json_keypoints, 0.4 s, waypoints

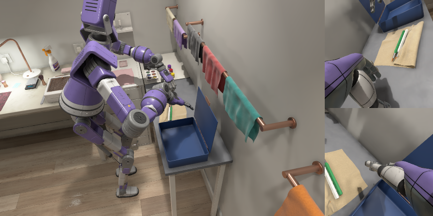R 414 -153 854, -8 -2 -100, 96 27 -9, 40, tips 74 83 87, 25 133 108, 4 144 111, -17 141 101. L 422 190 779, 0 0 -100, -58 82 0, 59, tips 15 -9 124, 21 -84 125, 4 -84 125, -12 -84 122. Base. Camera 232 -1137 1757, 8 75 -65, 99 -16 -6
{"right": {"points": [424.3, -150.1, 973.8, 385.5, -160.8, 856.8, 443.4, -144.6, 851.7], "thumb": [74.1, 83.3, 87.5], "index": [24.6, 133.2, 107.7], "middle": [4.1, 144.2, 110.6], "ring": [-17.2, 140.9, 101.4]}, "left": {"points": [422.2, 190.2, 898.5, 399.3, 222.9, 778.6, 445.2, 157.9, 778.5], "thumb": [14.8, -9.3, 124.3], "index": [21.2, -83.9, 125.0], "middle": [3.7, -83.8, 125.0], "ring": [-12.4, -84.4, 122.0]}, "base": [0.0, 0.0, 0.000]}

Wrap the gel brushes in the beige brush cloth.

{"right": {"points": [424.3, -150.0, 973.8, 358.8, -168.2, 859.1, 470.1, -137.0, 849.3], "thumb": [17.0, -9.3, 124.3], "index": [20.6, 106.0, 124.2], "middle": [3.9, 108.0, 125.5], "ring": [-12.2, 108.4, 121.1]}, "left": {"points": [422.0, 190.1, 898.4, 399.1, 222.7, 778.4, 445.0, 157.8, 778.3], "thumb": [14.8, -9.1, 124.3], "index": [21.2, -84.1, 125.0], "middle": [3.7, -83.9, 125.0], "ring": [-12.4, -84.0, 122.0]}, "base": [0.0, -0.1, 0.000]}
